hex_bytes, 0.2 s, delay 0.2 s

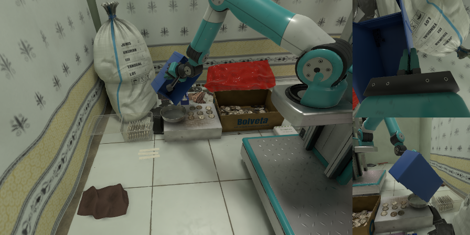R -63 435 949, -64 44 63, -68 -71 -20, 3. Camera 774, -3 60 80, 100 4 0

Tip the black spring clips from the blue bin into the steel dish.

8927CD7CA71274E771FFD
